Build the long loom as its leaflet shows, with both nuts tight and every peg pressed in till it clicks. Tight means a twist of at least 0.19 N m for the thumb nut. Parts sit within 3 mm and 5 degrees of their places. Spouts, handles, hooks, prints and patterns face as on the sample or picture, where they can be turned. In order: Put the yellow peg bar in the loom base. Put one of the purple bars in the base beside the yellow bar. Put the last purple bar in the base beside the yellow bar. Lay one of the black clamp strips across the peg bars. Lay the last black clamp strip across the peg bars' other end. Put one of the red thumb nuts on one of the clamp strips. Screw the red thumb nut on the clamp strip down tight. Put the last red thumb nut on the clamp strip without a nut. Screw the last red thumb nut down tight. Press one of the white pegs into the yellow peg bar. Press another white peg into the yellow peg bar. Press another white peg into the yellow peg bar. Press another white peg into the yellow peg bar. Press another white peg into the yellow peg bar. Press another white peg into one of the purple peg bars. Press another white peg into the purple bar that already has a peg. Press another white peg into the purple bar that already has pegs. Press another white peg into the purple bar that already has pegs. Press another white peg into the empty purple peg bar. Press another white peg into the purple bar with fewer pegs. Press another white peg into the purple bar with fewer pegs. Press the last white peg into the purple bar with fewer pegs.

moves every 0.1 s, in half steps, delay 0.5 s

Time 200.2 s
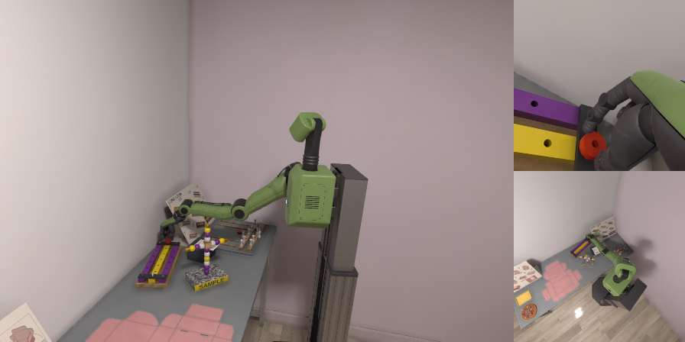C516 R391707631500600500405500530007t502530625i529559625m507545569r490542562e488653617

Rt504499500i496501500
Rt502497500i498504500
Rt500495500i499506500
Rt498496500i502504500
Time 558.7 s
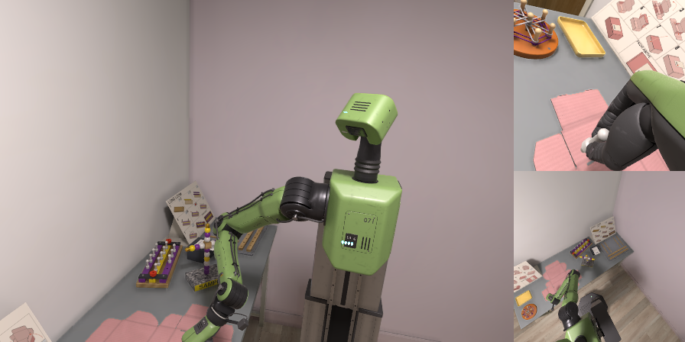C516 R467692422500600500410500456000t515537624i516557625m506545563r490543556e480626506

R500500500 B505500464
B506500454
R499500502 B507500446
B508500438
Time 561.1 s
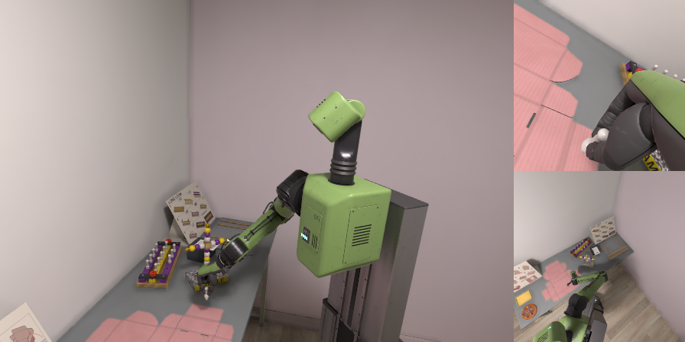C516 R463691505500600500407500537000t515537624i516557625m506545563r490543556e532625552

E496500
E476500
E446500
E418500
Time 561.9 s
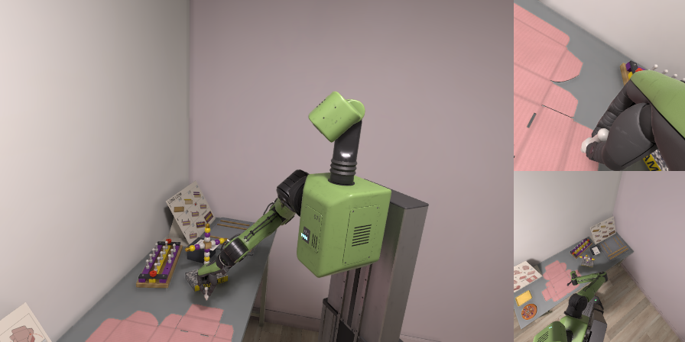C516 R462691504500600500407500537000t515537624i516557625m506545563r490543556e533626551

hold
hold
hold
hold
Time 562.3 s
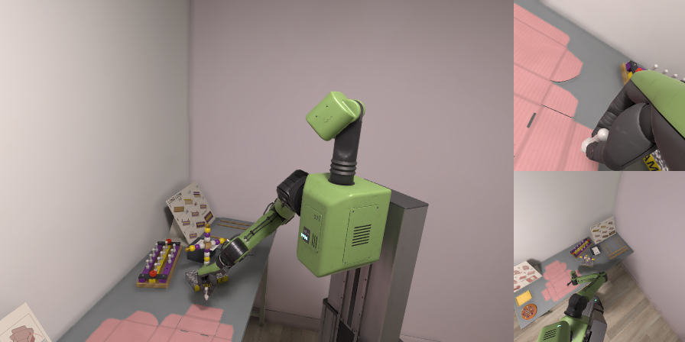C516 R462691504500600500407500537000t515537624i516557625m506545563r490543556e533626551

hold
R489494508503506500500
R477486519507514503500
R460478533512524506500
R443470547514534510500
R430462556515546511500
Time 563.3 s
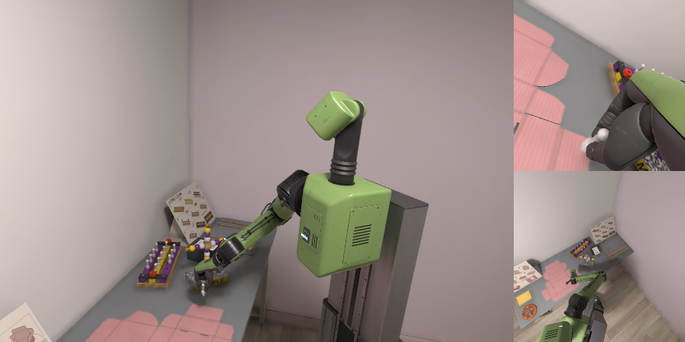C516 R457689508498600505411496546000t515537624i516557625m506545563r490543556e529627550

R425468584506560508500
R428476589502558503500
R433482593497558500500
R442488592493552497500
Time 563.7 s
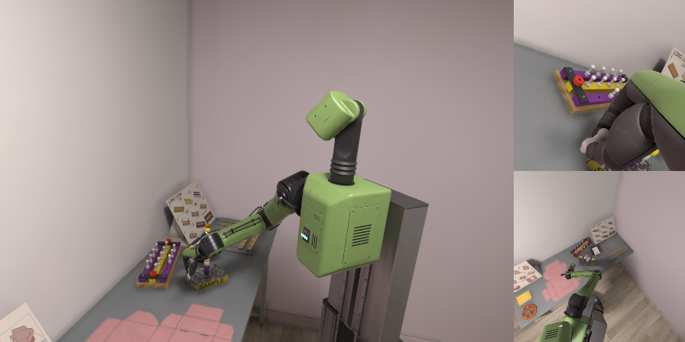C516 R441681522493598516436483575000t515537624i516557625m506545563r490543556e517631545

R452494585489546495500
R457496581486538498500
R461496576484528501500
R464498571485518506500
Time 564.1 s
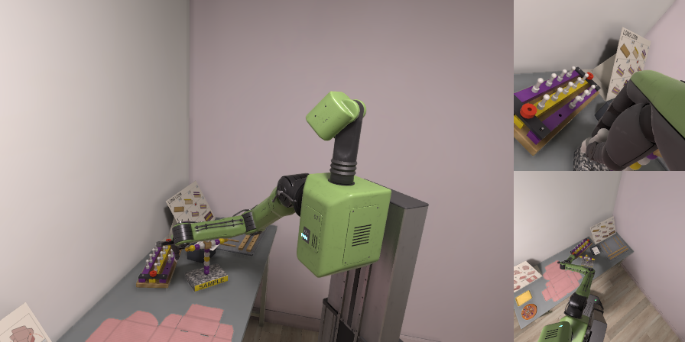C516 R424674540497597522475478594000t515537624i516557625m506545563r490543556e500633536

R467498565485508510500
R476498549490502510500
R484498533494498509500
R491500519
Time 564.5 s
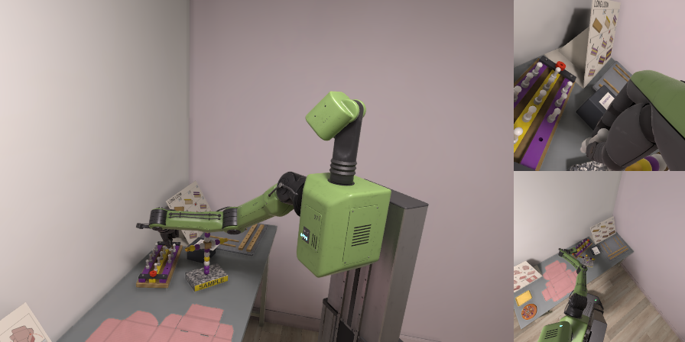C516 R413673558506599513510486599000t515537624i516557625m506545563r490543556e482627527

hold
hold
hold
hold
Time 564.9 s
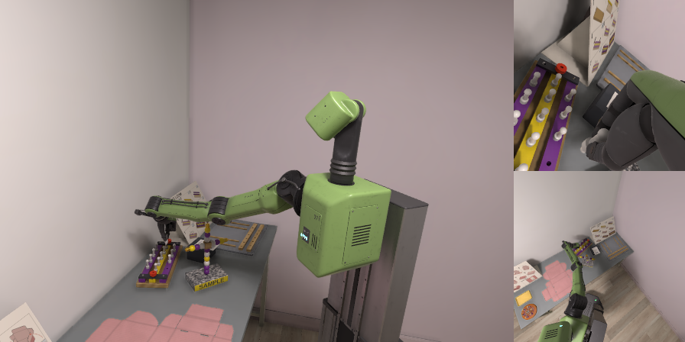C516 R406672571502600501519499598000t515537624i516557625m506545563r490543556e471616524

hold
R500506500e500506500
R500520500e500520500
R499534498e500534500
R499546498e499542498
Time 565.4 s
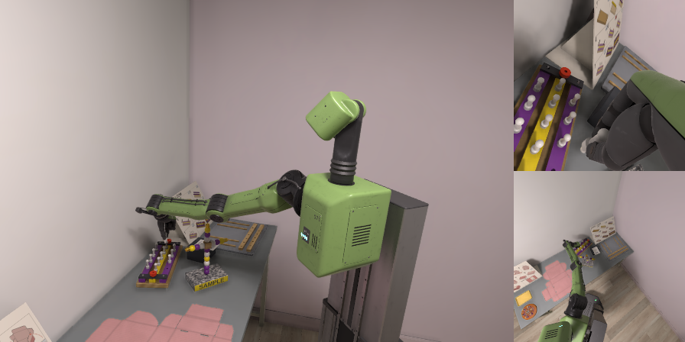C516 R405672573500600500518500598000t515537624i516557625m506545563r490543556e471614524

R499554498e499544498
R500550500e499544498
R500546500e500544500
R500544500e500542500
R500544500e500542500
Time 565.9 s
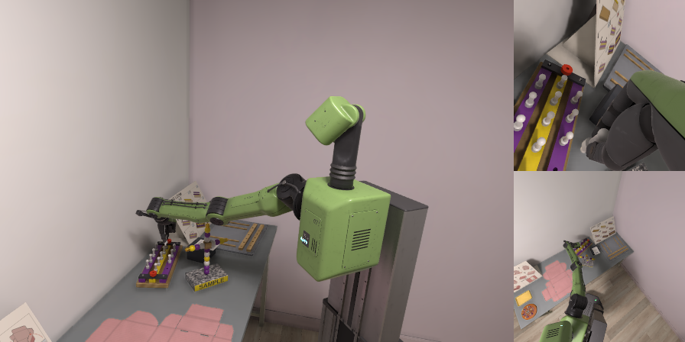C516 R405677573500600500518500598000t515537624i516557625m506545563r490543556e471618524

R499542498e500542500
R499542498e500542500
R500542500e500542500
R500536500e498540501
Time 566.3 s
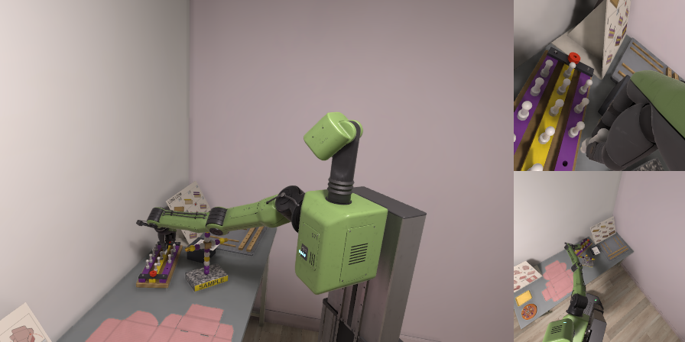C516 R405688573499600500518500598000t515537624i516557625m506545563r490543556e471629524

R500524500e500532503
Re498516501
R500500500
hold
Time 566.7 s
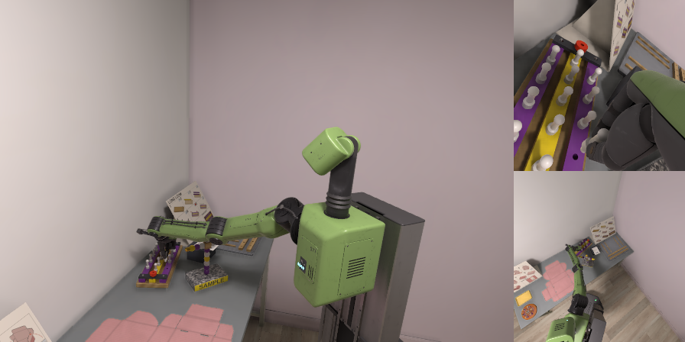C516 R405698573500600500518500598000t515537624i516557625m506545563r490543556e471639524

hold
hold
R502504499502498499500t502509498i502488496
R504506499503496498500
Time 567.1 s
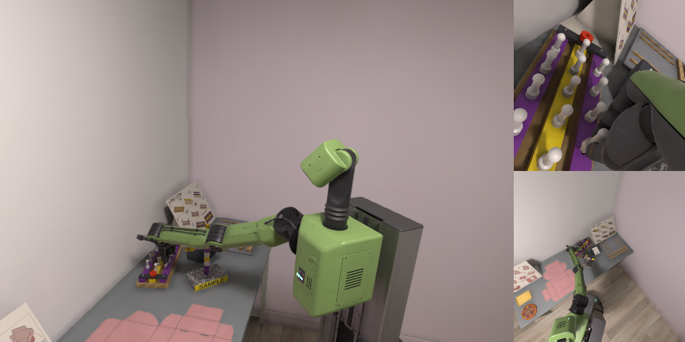C516 R405704573500600500518500598000t515537624i516557625m506545563r490543556e471645524

R506506498506496498500
R507504500506496498500
Rt501511496i502490496
hold
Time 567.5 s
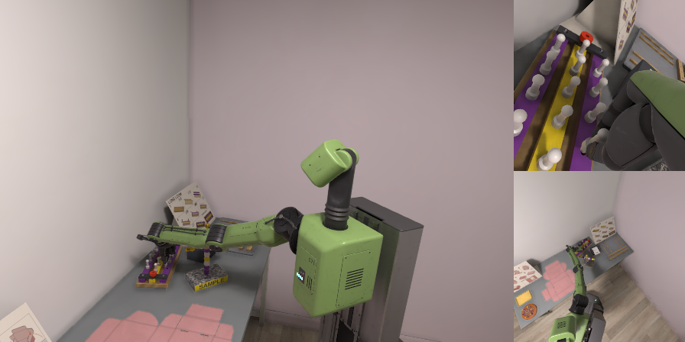C516 R405703573500600500518500598000t515537624i516557625m506545563r490543556e471645524

hold
R501500502496504501500
R501502502493508500500
R501508502
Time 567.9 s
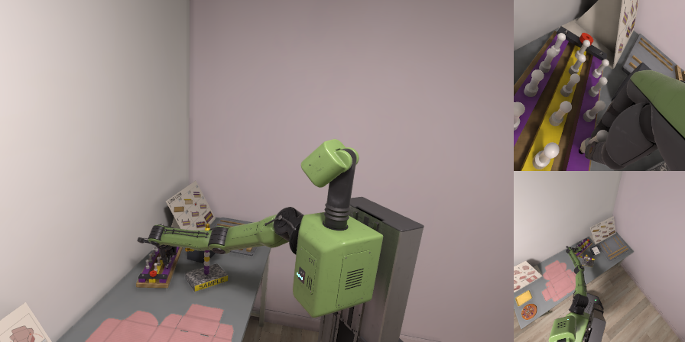C516 R406704573501600504515496599000t516536625i516556625m506545563r490543556e473648525

R500512500498500501500
R500508500500498500500
hold
hold
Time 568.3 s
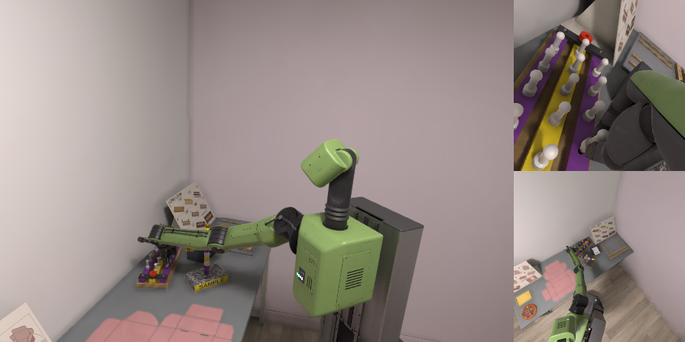C516 R406704574501600502517498598000t516537624i517556625m506545563r490543556e472647525

R500506500
R502512499500498500500
R502516499
R503522498499496498500
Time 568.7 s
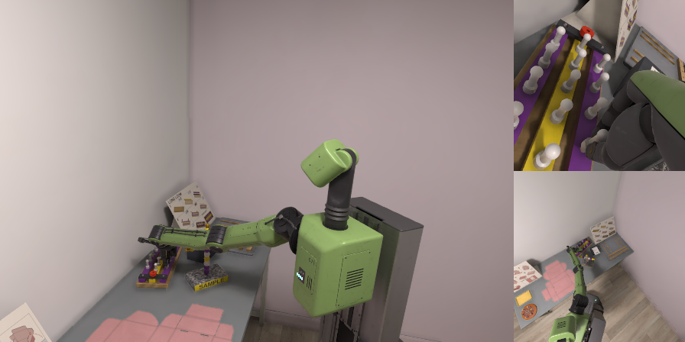C516 R406706574501600501518499598000t516537624i517556625m506545563r490543556e471646524

R503530498499496498500
R505536497
R507542495499496498500
R505544497
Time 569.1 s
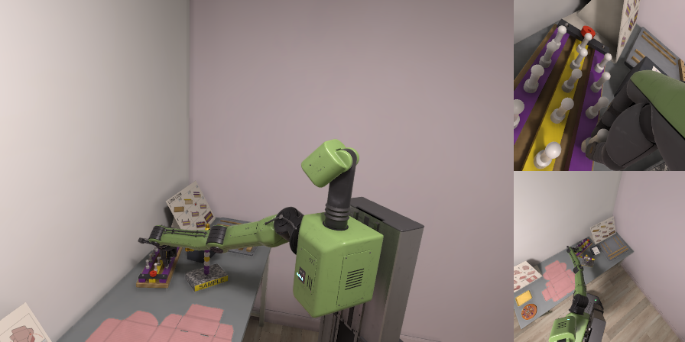C516 R406707574501600501517499599000t516537624i517556625m506545563r490543556e471646524

hold
hold
R505540497
hold
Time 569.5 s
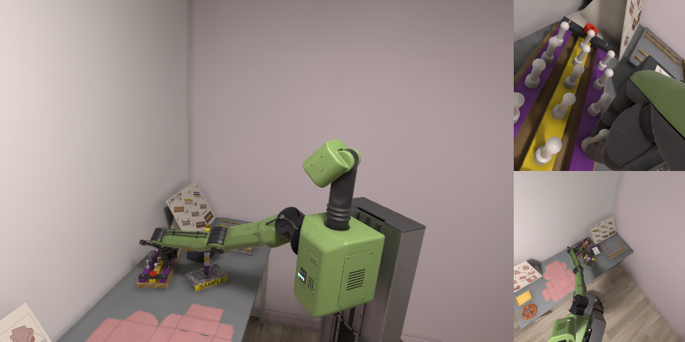C516 R407709574500600501515499599000t516537624i517556625m506545563r490543556e471647523

R505538497
R502522496498502494500
R500506497499504496500t500509498i501493498
R499500498498504497500t500503499i500497499
R500496497t500499500i500500499
R500496497t501497500i500501500
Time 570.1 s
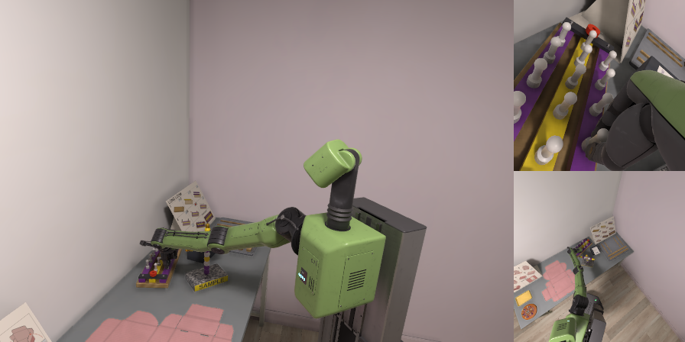C516 R406710574499600501513499599000t516536624i517555624m506545563r490543556e471647523

Rt500496500i500502500
Rt500496500i500502500
hold
R500498500
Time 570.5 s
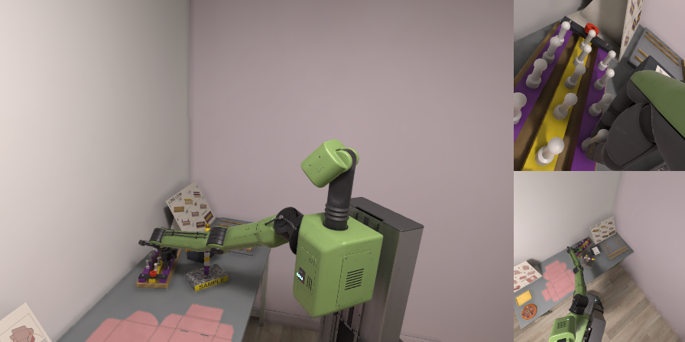C516 R406709574501600500515499599000t515536624i516556625m506545563r490543556e471647523

R500490500500502500500t500499500i499502500m500500502r500498504
R501478502500506500500m500499507r500499505
R502464499500510500500t500491500i499511500m500499505r500499505
R502454499500510500500t500482500i500519500m500499507r500499506
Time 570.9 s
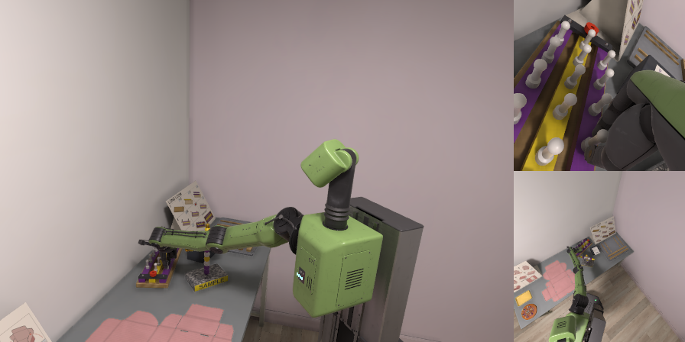C516 R406709574501600500516500599004t516533624i516559625m506545563r490543556e471647523

R498448494500508500500t500476500i500525500m500500505
R497448485500506500500t500473500i500527500m500500505r500499504
R493448473t500474499i500525499
R491444462499498498500t500480498i500518498
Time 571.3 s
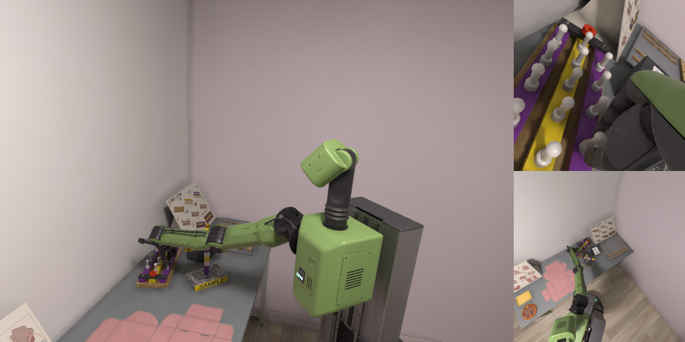C516 R406706574501600500518500598007t515531624i516561625m506544565r490542559e471646524

R489442456499494498500
R488444455500492500500t500496499
R490456461501492502500
R495468472500494500500
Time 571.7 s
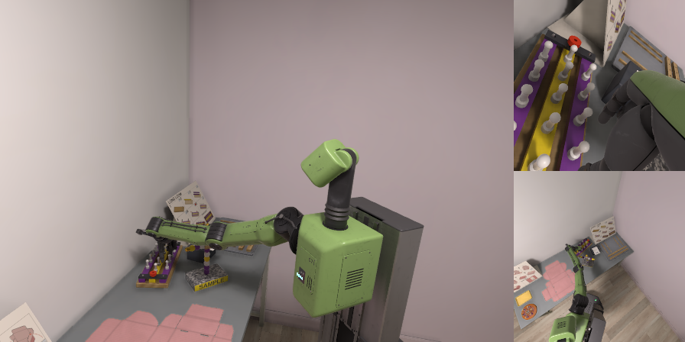C516 R406696572501600500524500597043t515508625i515587625m506544573r490540565e470644525

R496482483500496500500
hold
hold
R500500500
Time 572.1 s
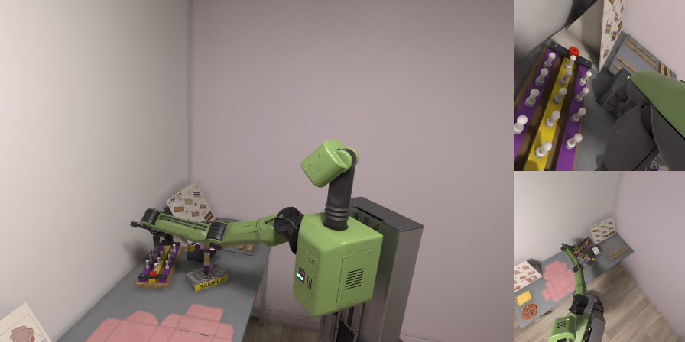C516 R403683563502600500521500598071t515488623i515605623m506544574r490540566e470643525

hold
hold
hold
hold
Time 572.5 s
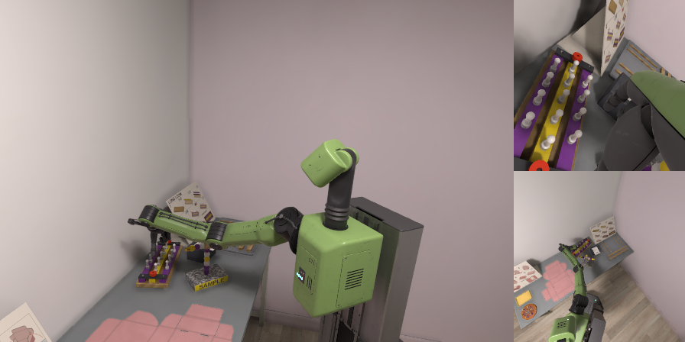C516 R402679559501600501517499598071t515488623i515605623m506544574r490540566e471644525

hold
hold
hold
hold
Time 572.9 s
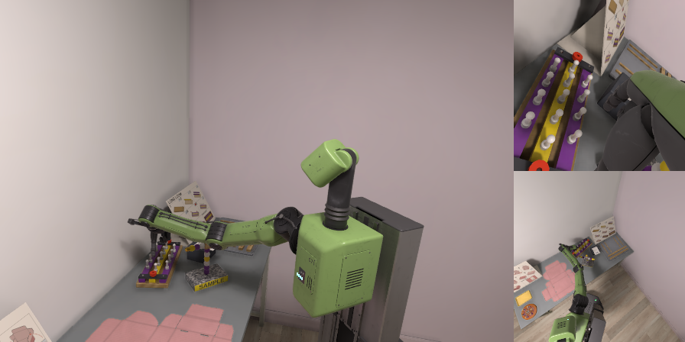C516 R402679559501600500517499598071t515488623i515605623m506544574r490540566e470644525

hold
hold
hold
hold
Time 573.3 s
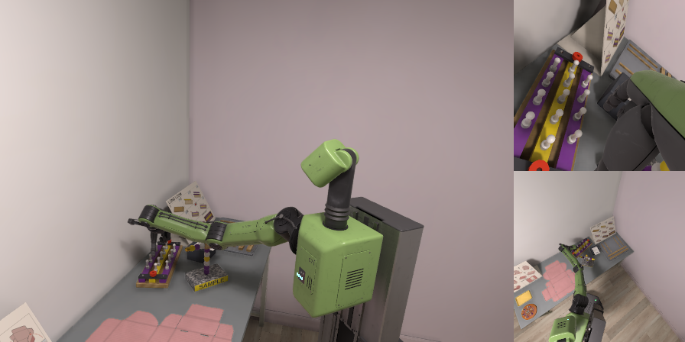C516 R402679559501600500517499598071t515488623i515605623m506544574r490540566e470644525

done
